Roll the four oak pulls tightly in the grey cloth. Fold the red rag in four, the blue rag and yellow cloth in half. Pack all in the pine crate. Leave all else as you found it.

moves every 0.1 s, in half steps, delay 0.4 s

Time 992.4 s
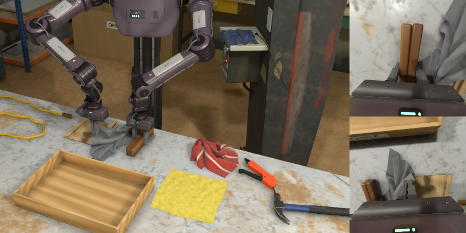C532 R425758628500600500407500536003e369660666 L472775639500600500408500538040e533666651

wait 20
L502498502500500502460
L502500502500500502510
hold
hold
hold
hold
hold
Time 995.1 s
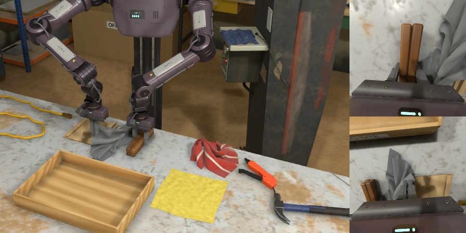C532 R425758628500600500407500536003e369660666 L472775639500600500407500538040e534666652

L502498502
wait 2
L499496494
L494496487
L492496481
L491498477
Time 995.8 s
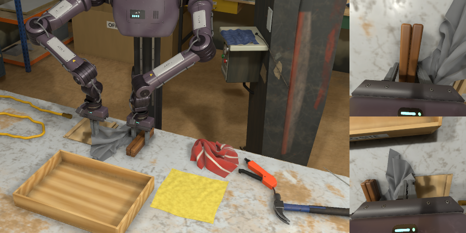C532 R425758628500600500407500536003e369660666 L472775639500600500408500538050e534666651

L491500477
L494500479
L497498488
hold
hold
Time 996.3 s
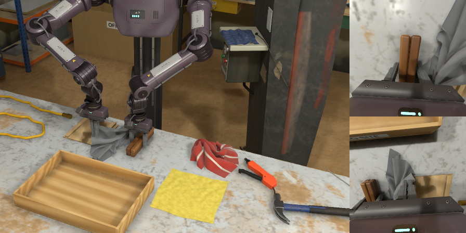C532 R425758628500600500407500536003e369660666 L469775633500600500407500538050e530666651

hold
L502500502500500500495
hold
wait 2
L502498502500500500495
hold
